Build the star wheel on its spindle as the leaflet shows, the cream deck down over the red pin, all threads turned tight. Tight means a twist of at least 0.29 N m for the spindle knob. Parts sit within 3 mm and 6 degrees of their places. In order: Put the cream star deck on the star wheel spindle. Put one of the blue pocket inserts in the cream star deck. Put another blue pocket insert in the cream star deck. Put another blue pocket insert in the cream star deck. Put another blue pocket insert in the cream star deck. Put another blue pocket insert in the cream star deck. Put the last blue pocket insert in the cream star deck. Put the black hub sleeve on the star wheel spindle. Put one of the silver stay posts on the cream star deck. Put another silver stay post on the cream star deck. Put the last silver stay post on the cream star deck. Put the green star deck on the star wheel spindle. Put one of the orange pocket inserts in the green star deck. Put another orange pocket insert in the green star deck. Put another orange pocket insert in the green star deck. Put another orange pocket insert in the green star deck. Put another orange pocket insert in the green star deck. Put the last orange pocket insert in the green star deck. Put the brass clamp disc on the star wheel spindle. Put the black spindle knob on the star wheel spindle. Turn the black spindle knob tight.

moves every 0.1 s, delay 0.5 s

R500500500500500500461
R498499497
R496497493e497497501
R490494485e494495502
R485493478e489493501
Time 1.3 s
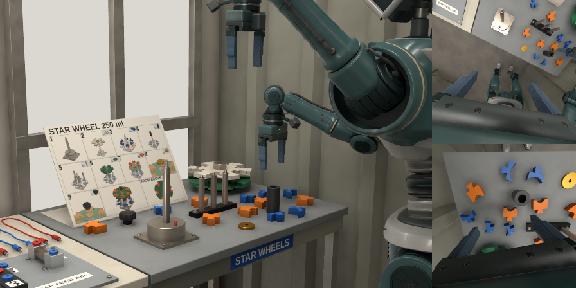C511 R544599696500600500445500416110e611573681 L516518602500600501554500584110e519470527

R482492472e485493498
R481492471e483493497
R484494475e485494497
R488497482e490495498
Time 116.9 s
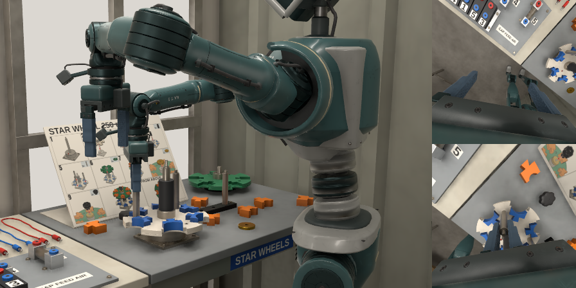C511 R448598613500600500474500596017e503535662 L445557533500600500536500593110e477503465

hold
hold
hold
hold
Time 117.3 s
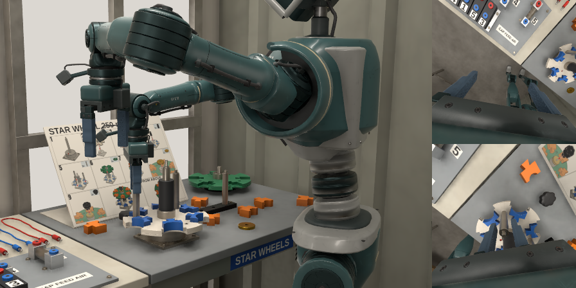C511 R448599613500600500474500596031e503536662 L445557533500600500536500593110e477503465

hold
hold
hold
R500494500
R500486501
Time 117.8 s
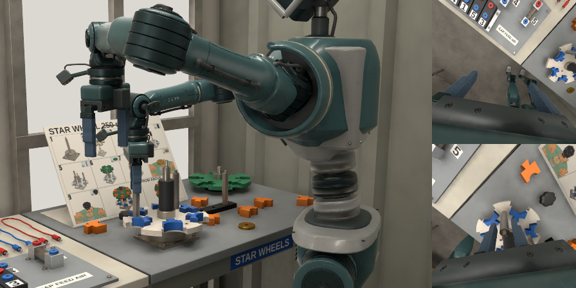C511 R448598613500600500474500596031e503536662 L445557533500600500536500593110e477503465

R503474502500498500500
R508465504500495500500
R517457509500489500500
R526456515500483500500
R537464523500475500500
R546475529500468499500
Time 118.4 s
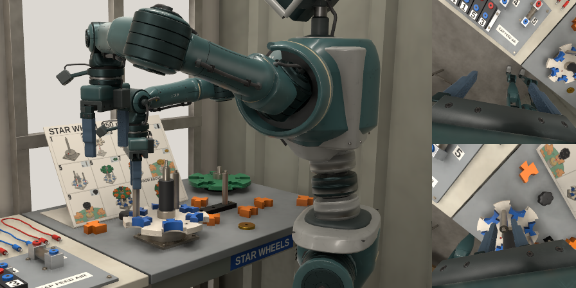C511 R449593613500600500473500596031e503533663 L445557533500600500536500593110e477503465

R552489535500463499500
R553500540500460499500
R551509544500459499500
R548513547500458499500
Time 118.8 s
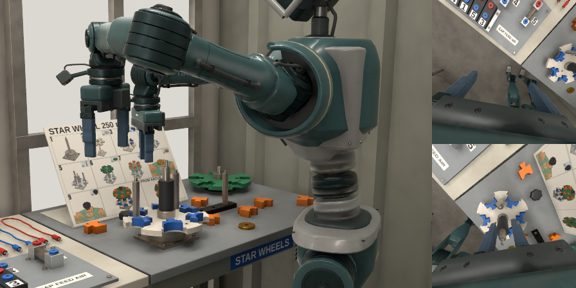C511 R459576619499600500451499587031e509524674 L445557533500600500536500593110e477503465

R543515550501458499500
R539516554501458499500
R534518557500459499500
R530519559500459499500e563499511
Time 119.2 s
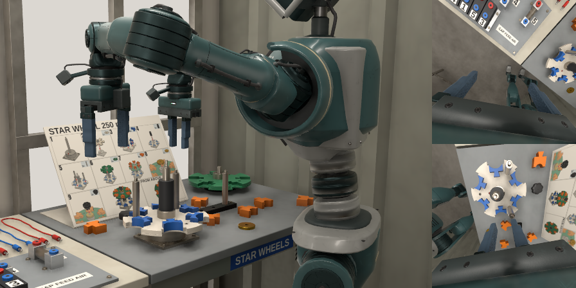C511 R480574635499600500412499548031e529525691 L445557533500600500536500593110e477503465

R526519560501460499500
R522519558501462500500
R518521551500468500500
R513521540500475500500
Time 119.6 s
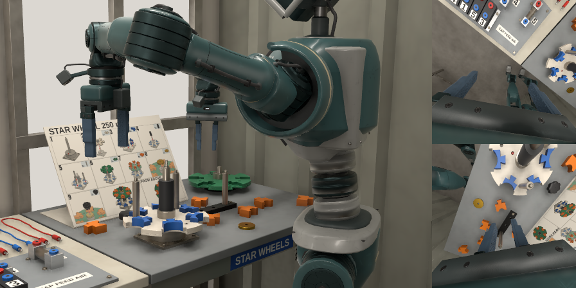C511 R495579654499600500400499498031e549527700 L445557533500600500536500593110e477503465

R507518525501484500500
R503513512501492500500
R501506504500497499500
R500502501
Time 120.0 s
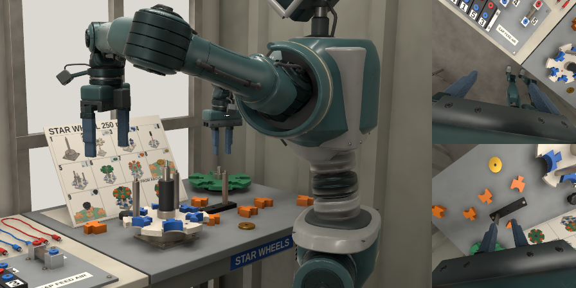C511 R506589680500600500418499442031e577527703 L445557533500600500536500593110e477503465

hold
hold
hold
hold
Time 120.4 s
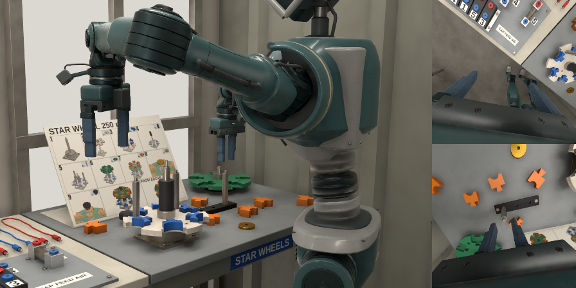C511 R508594687500600500428500430031e580528703 L445557533500600500536500593110e477503465

R500500499
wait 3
R500504500
R500510500
R499519501
R499524501
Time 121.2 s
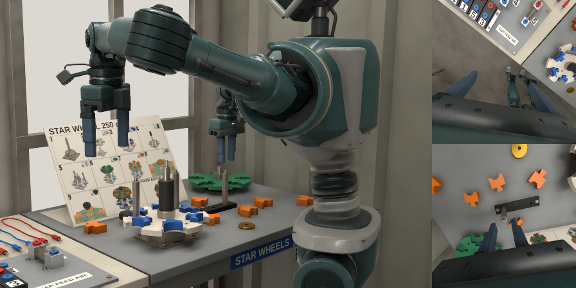C511 R508594687500600500428500430031e580528703 L445557533500600500536500593110e477503465

R500526500
R500523500
R500517500
R500511500
R500505500
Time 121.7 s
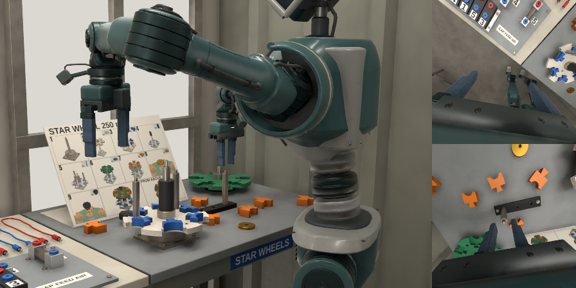C511 R508600687500600500428500430031e578530703 L445557533500600500536500593110e477503465

R500502500
hold
R500500500500500501477
hold
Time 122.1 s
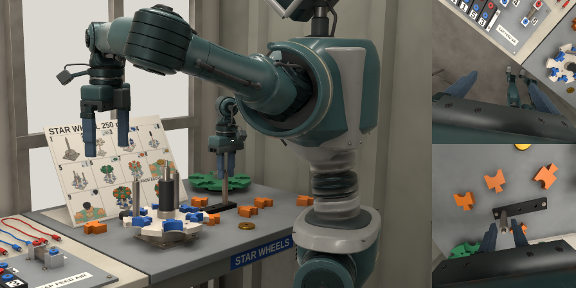C511 R508608687500600500428500430031e577532703 L445557533500600500536500593110e477503465

hold
hold
hold
hold
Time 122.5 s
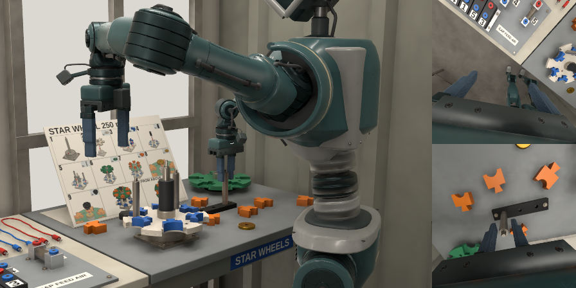C511 R508609687500600500428500430026e577532703 L445557533500600500536500593110e477503465

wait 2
R500494500
R500487499
R498478493
R495472484
R490470470
R486473457500499499500e473495502
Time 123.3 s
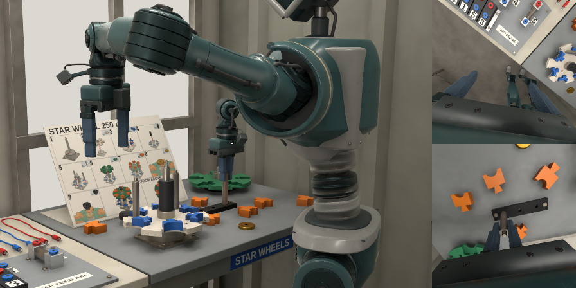C511 R508609687500600500428500430017e578532703 L445557533500600500536500593110e477503465

R483478446e462498501
R481481441e453501498
R481484438500500500500e448502495
R480485439e442500489
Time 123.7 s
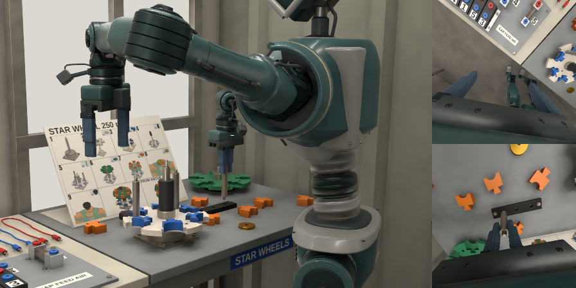C511 R506600683499600500428499430017e576530703 L445557534500600500536500593110e477503465

R480488438e440501484
R480490438e439500478
R480494438
R480498438499499500500
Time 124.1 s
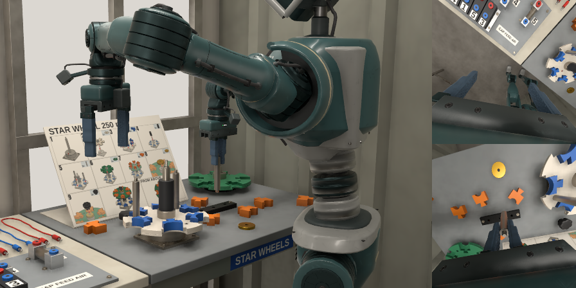C511 R499590660500600500429500430017e557530702 L445557534500600500536500593110e477502465

R480503439
R482509443
R486514455
R490517468
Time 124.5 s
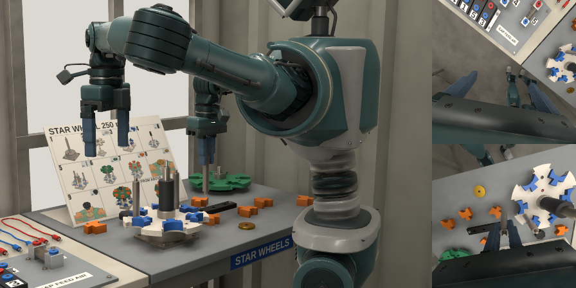C511 R491586635500600501429501430017e531530693 L445557534500600500536500593110e477503465

R495516483
R498512494
R499506499
hold
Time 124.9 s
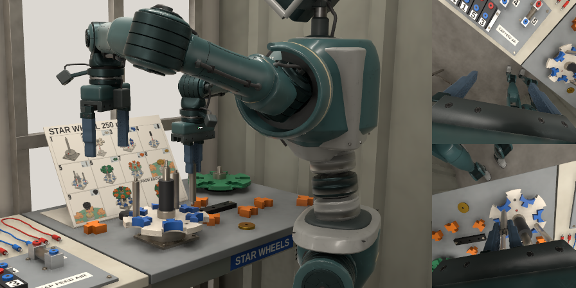C511 R483588610501600500429501429017e512533676 L445557533500600500536500593110e477503465

hold
hold
R501501500
R501503500
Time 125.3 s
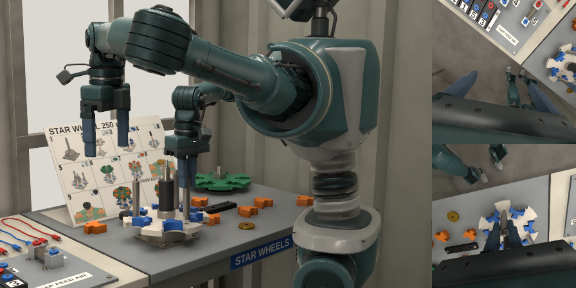C511 R481594604500600500429500429017e510536673 L445557534500600500536500593110e477503465

R501504499
R500503499
R500504500
R500505500
R500505500
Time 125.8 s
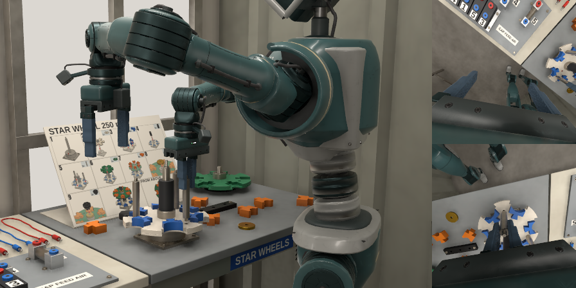C511 R481594604500600500430500429017e510536673 L445557533500600500536500593110e477503465

R500505500
R500505500
R500504500
R500502500500500500514
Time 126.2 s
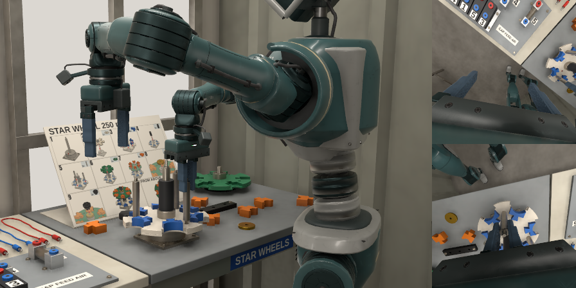C511 R481596603500600500430500429017e510537672 L445557533500600500536500593110e477503465

hold
hold
hold
R500500500
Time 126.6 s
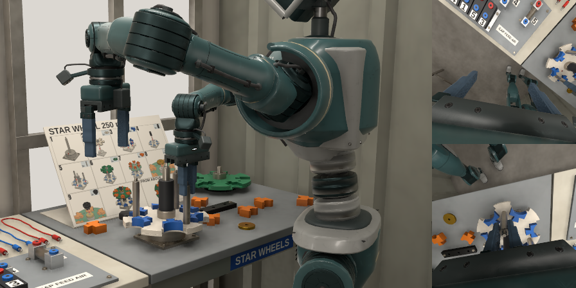C511 R481598603500600500430500429017e510538672 L445557533500600500536500593110e477503465

hold
hold
hold
R500494501
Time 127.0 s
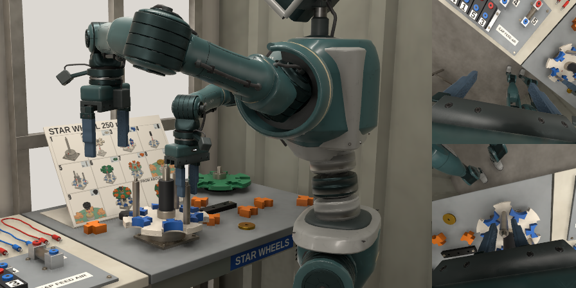C511 R481598603500600500430500429031e510538672 L445557533500600500536500593110e477503465

R501486504500500500533
R502474512500501500500
R503465522500503500500
R505461534500504500500
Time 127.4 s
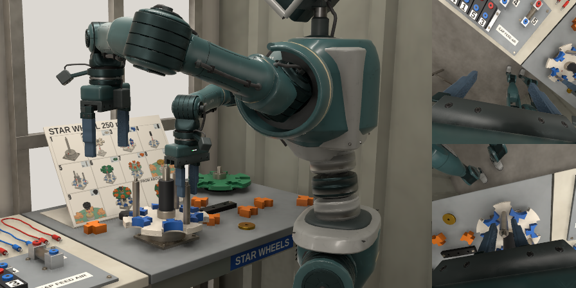C511 R481598603500600500430500429031e510538672 L445557533500600500536500593110e477503465

R507463545501505500500
R509474553501506500500
R509486559500507500500
R510497563500507499500
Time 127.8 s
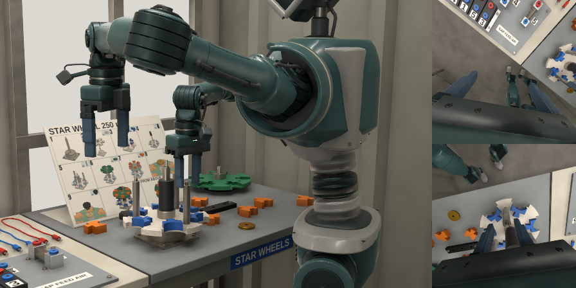C511 R482589608500600500428500430051e512533677 L445557533500600500536500593110e477503465

R510504565500507499500e552497527
R510508566500508500500
R510509566501508500500
R510510566501508500500
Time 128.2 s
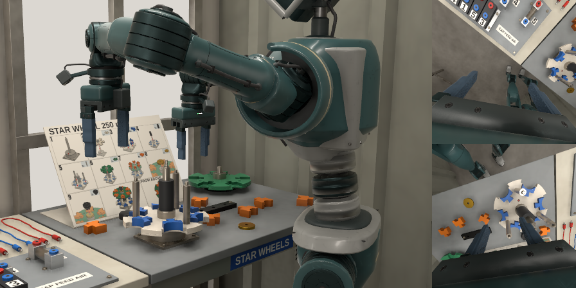C511 R485577629499600500423500437064e528527691 L445557533500600500536500593110e477503465

R510511565501508500500
R510511565500508500500
R510511565500507500500
R510511566500507500500e525499501
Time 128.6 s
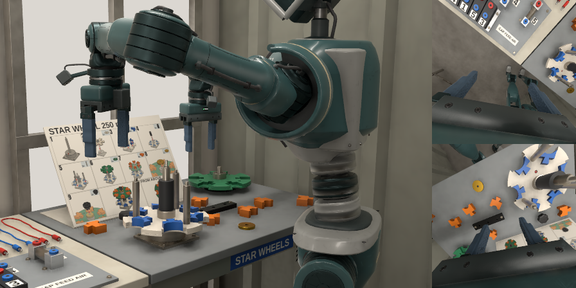C511 R489579653500600500417499444064e545527699 L445557533500600500536500593110e477503465

R510512565501507500500e518498500
R510513565501508500500e514499500
R510514564501508500500e507501500
R509514565501507500500
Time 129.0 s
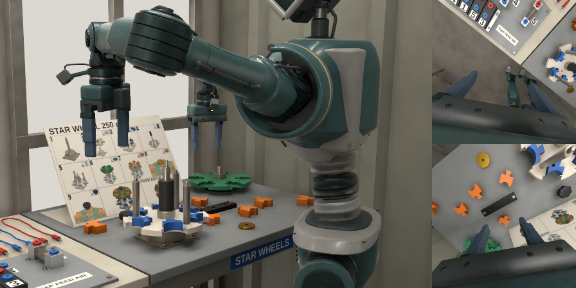C511 R494584684500600499411500455064e566529703 L445557533500600500536500593110e477503465

R509514565501507500500
R509515563500507500500
R509517561500507500500
R507518552501506500500
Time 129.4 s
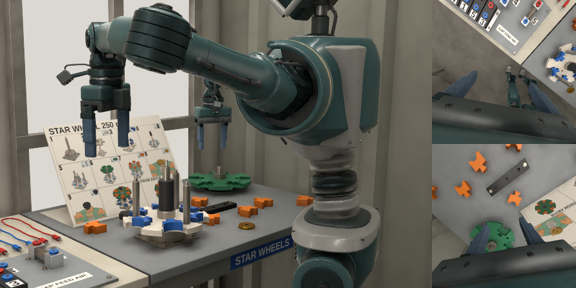C511 R498590711500600500406500465064e572528703 L445557533500600500536500593110e477503465

R505519540501505500500
R502515524
R500512511501502500500
R498506503
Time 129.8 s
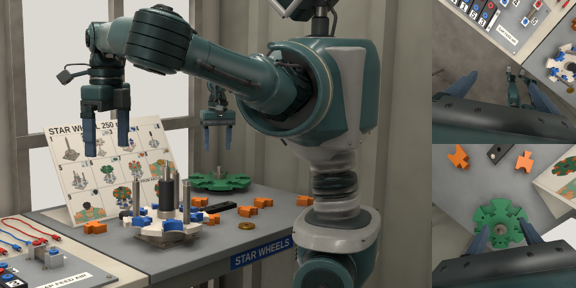C511 R502596738500600499403500475064e567531703 L445557533500600500536500593110e477503465

R499502501
hold
hold
R499507499
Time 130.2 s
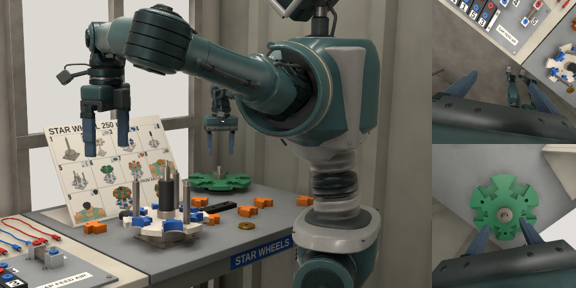C511 R504602750500600500402500480064e560534702 L445557534500600500536500593110e477503465

R499515499
R500524500499500500500
R500530500
R500531500
R499529499
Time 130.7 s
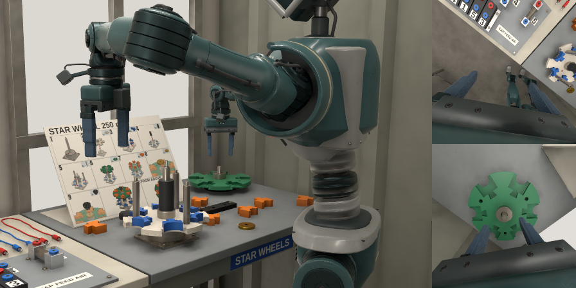C511 R504603750500600501402500480064e560534702 L445557533500600500536500593110e477503465

R500522500
R500515500
R500507500
hold
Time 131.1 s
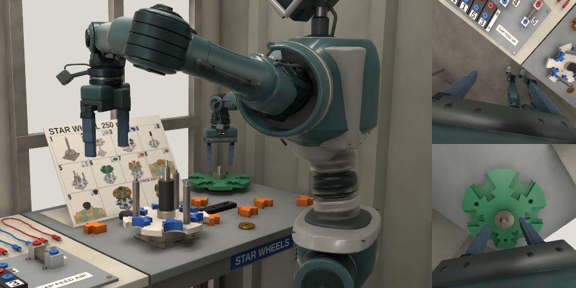C511 R504615750500600500402500480064e556539701 L445557534500600500536500593110e477503465

hold
R500500500500500500471
hold
hold
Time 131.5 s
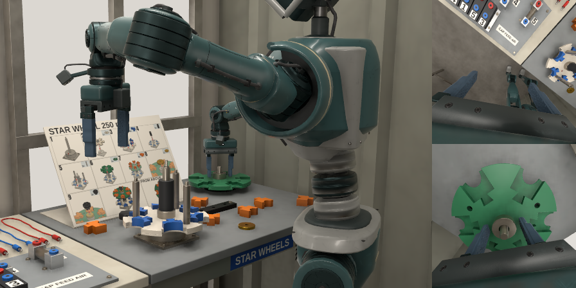C511 R504622750500600500402500480064e553543699 L445557534500600500536500593110e477503465

hold
hold
hold
hold
hold
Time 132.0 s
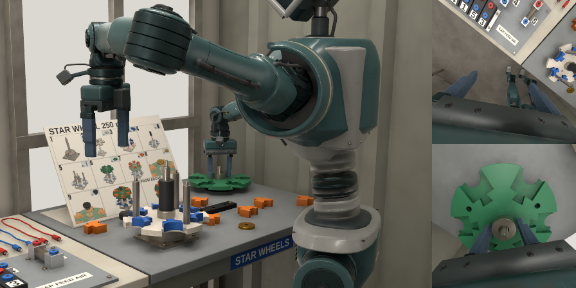C511 R504622750500600500402500480049e553543699 L445557533500600500536500593110e477503465

R500496500
R500491500
R500482501
R500474500
R499465500
R500461500
R500459500
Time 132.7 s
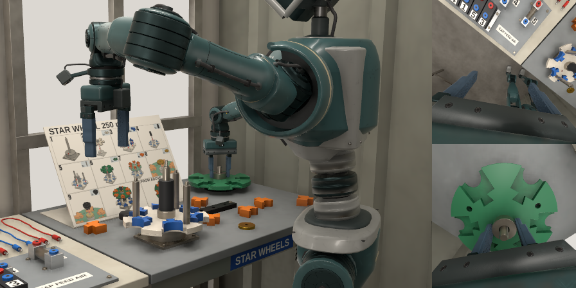C511 R504622750500600500402500480047e554542700 L445557534500600500536500593110e477503465

R500459499
R499460495
R497462489
R495465481501501500500e512485503
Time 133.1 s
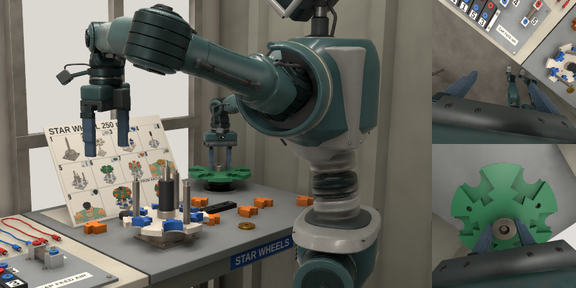C511 R504611750500600500402500480047e558537701 L445557534500600500536500593110e477503465

R492467473e513486502
R490470464500502500500
R489472459499503500500
R488474456
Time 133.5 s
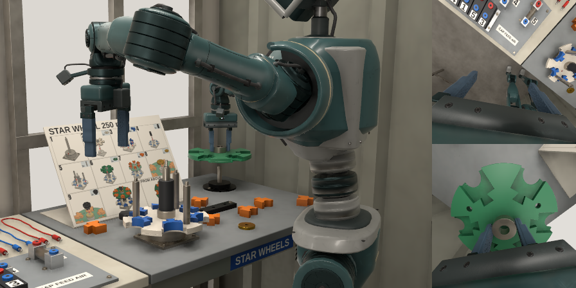C511 R504597750500600500402500480047e561532702 L445557534500600500536500593110e477503465

R487477455500502501500
R487481453500503500500
R486484452500503500500
R486487451499502500500
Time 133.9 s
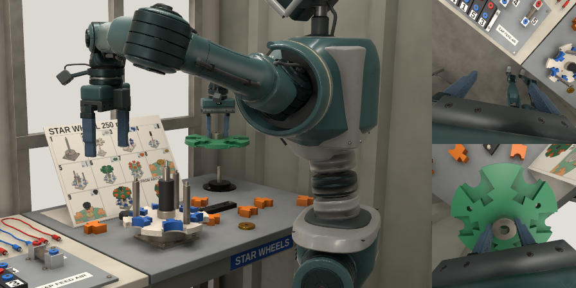C511 R501584739500600501402500482047e567527703 L445557534500600500536500593110e477502465

R486490450499502500500
R486491450500503500500e487496499 Le500501500
R486491450500503501500e485496499
R487491450500503500500e482496498
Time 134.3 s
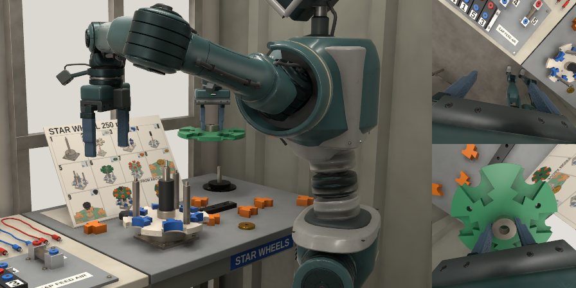C511 R495574718500600501401500487047e568525703 L445557534500600500536500593110e477502465

R487492450499502500500e478496497
R486493451500502500500
R486493451500503500500
R486493450500503500500
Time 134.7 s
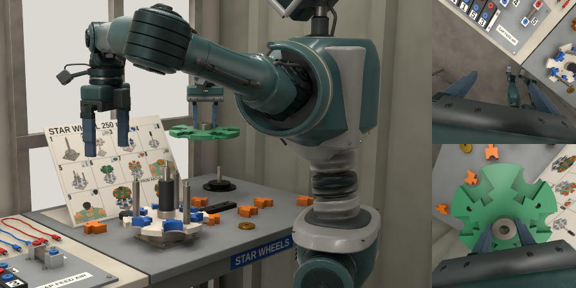C511 R490571700500600500400500490047e564524703 L445557534500600500536500593110e477502465

R486493450499503501500
R486494450499503501500
R487495450500503500500
R487496450500502500500e464495483
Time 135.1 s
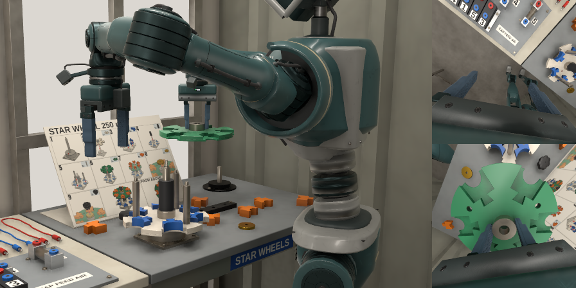C511 R484568677500600501400500495047e552523701 L445557534500600500536500593110e477503465

R487497450500502500500e464493480
R486499451500503500500
R486500452500503500500
R488502454500502500500
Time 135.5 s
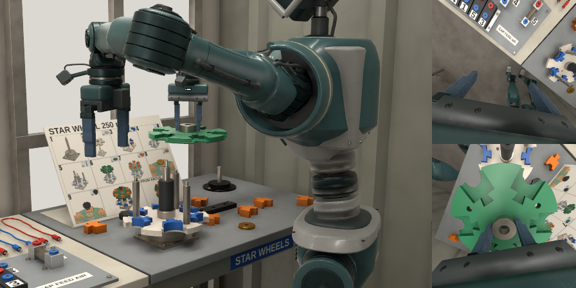C511 R478566656500600500400500500047e538522696 L445557534500600500536500593110e477503465

R490505459500502500500
R492507467
R493508477499501501500
R496506487
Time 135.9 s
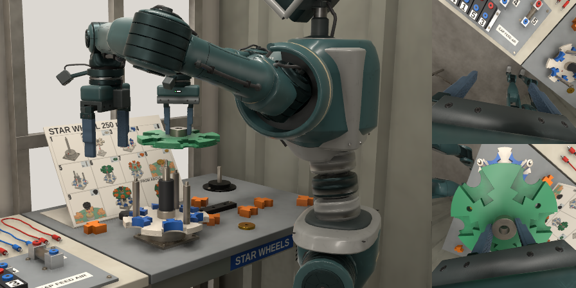C511 R472566636500600500400500504047e522520687 L445557534500600500536500593110e477503465

R499504495500501500500
R500501498
hold
R500498500
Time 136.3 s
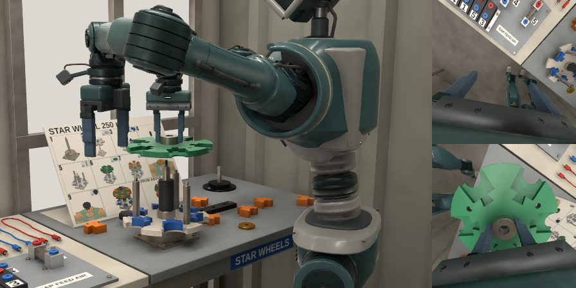C511 R468569620500600501400500507047e513521678 L445557533500600500536500593110e477503465

hold
hold
hold
R500499500
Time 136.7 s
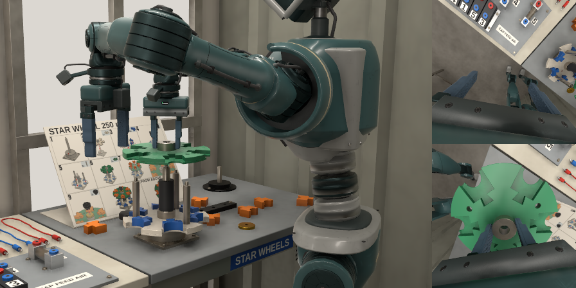C511 R467571617500600500400500508047e512522677 L445557534500600500536500593110e477503465

R500501499
R500503499
R500504499
R500504499
R500504499
R500504500
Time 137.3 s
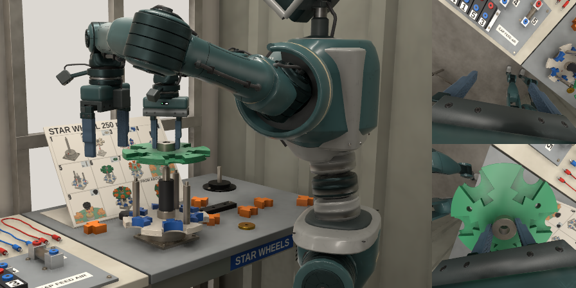C511 R467572617500600500400500508047e512522677 L445557534500600500536500593110e477503465

R500504500
R500504500
R500504500
R500504500
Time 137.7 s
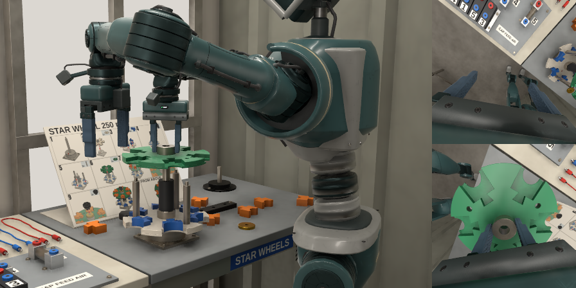C511 R467574617500600500400500508047e512524676 L445557534500600500536500593110e477503465

R500504500
R501504500
R501504500
R500503500
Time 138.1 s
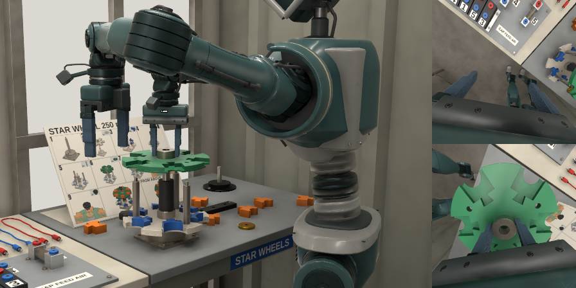C511 R467577617500600500400500508047e512525676 L445557534500600500536500593110e477503465

R500503500
R500504500
R500505500
R500504500
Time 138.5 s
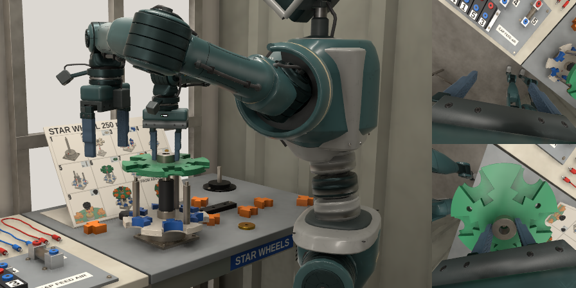C511 R467579617500600500400500508047e512526677 L445557534500600500536500593110e477503465

R500504500
R500504500
R500504500
R500503500
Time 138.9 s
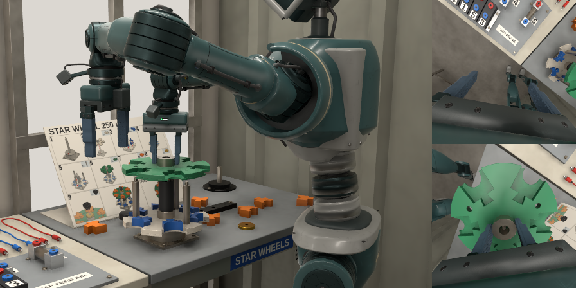C511 R467582617500600500400500508047e512528677 L445557534500600500536500593110e477503465

R500504500
R500504500
R500504500
R500504500
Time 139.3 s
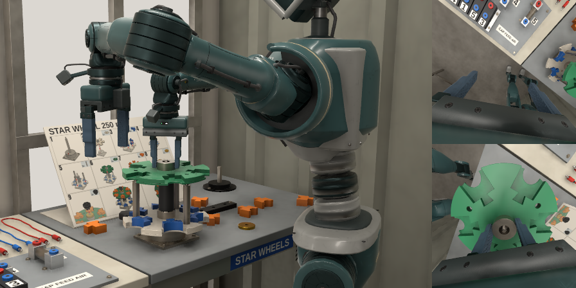C511 R467584617500600500400500508047e512529677 L445557534500600500536500593110e477503465

R500504500
R500503500
hold
hold
